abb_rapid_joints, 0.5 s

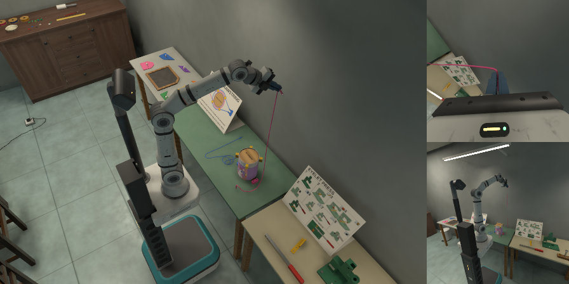R joints 18 -5 73 -1 56 -89, 553 -166 851, 79 -27 -56, 53 -18 83, 3. Torso joints 611. Base. Camera -224 -936 1718, 33 57 -76, 86 -52 -2
MoveAbsJ [18.3,-4.6,72.7,-0.8,55.6,-89.3], vmax, fine, tool0;
g_MoveTo 3.2;
Set_torso [610.6];
Set_base [0.0,0.0,0.0];

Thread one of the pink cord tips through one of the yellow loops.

MoveAbsJ [17.3,6.7,72.0,-0.6,59.6,-89.4], vmax, fine, tool0;
g_MoveTo 0.0;
